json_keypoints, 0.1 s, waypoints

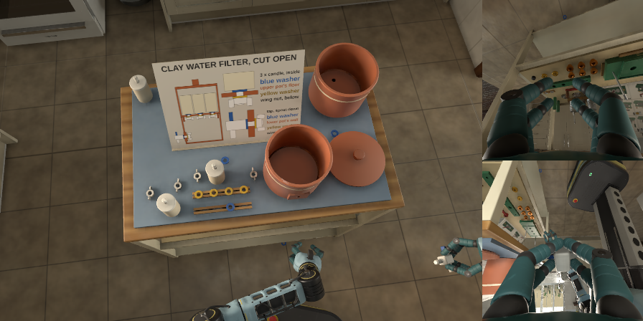R 434 -280 896, -25 65 -72, -94 -33 3, 0, tips 19 -5 130, 19 8 131, -19 18 131, -19 -18 131. L 403 87 673, 50 0 -86, 1 100 0, 27, tips 18 22 131, 19 -22 131, -19 -22 131, -19 22 131. Base. Camera 262 277 1941, 31 6 -95, 19 -98 0
{"right": {"points": [463.5, -357.8, 982.4, 443.0, -276.6, 895.9, 424.1, -283.3, 896.5], "thumb": [18.6, -5.2, 130.4], "index": [18.6, 7.8, 130.5], "middle": [-18.6, 18.3, 131.4], "ring": [-18.6, -18.0, 131.1]}, "left": {"points": [342.4, 87.0, 777.1, 402.9, 110.4, 673.4, 402.5, 63.2, 673.3], "thumb": [18.5, 21.7, 131.0], "index": [18.6, -21.8, 131.0], "middle": [-18.6, -22.1, 131.4], "ring": [-18.6, 22.1, 131.2]}, "base": [0.0, 0.0, 0.000]}

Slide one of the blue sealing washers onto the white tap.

{"right": {"points": [463.4, -358.0, 955.7, 442.8, -276.8, 869.1, 423.9, -283.4, 869.7], "thumb": [18.6, -3.2, 129.7], "index": [18.6, 5.3, 129.4], "middle": [-18.6, 12.2, 129.7], "ring": [-18.6, -12.8, 129.7]}, "left": {"points": [342.9, 87.2, 749.5, 403.6, 110.3, 645.9, 403.1, 63.0, 645.9], "thumb": [18.5, 21.7, 131.7], "index": [18.6, -22.2, 131.5], "middle": [-18.6, -22.3, 131.4], "ring": [-18.6, 22.2, 131.2]}, "base": [-0.8, -0.8, 0.000]}
